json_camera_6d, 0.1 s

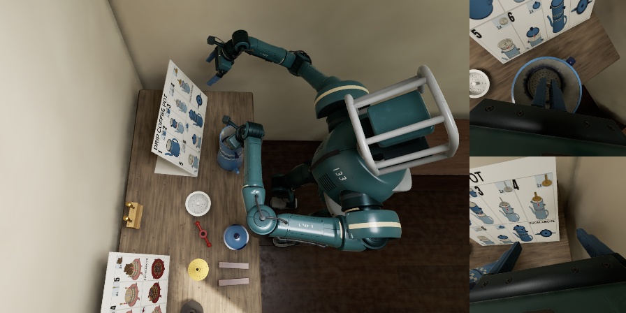R -106 -361 1220, -62 33 72, -6 -93 37, 110. L -12 -70 1161, -34 6 94, 71 -63 30, 8. Base. Camera 1250, 6 -37 -93
{"right": {"position": [-0.106, -0.361, 1.220], "rotation": [-0.784, -0.187, -0.592, -0.060, -0.927, 0.371], "gripper": 0.110}, "left": {"position": [-0.012, -0.070, 1.161], "rotation": [-0.613, -0.771, -0.172, 0.713, -0.634, 0.301], "gripper": 0.008}, "base": [0.000, 0.000, 0.000]}

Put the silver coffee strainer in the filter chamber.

{"right": {"position": [-0.106, -0.361, 1.219], "rotation": [-0.784, -0.187, -0.592, -0.060, -0.927, 0.371], "gripper": 0.110}, "left": {"position": [-0.009, -0.067, 1.163], "rotation": [-0.601, -0.773, -0.205, 0.713, -0.634, 0.301], "gripper": 0.000}, "base": [0.000, 0.000, 0.000]}
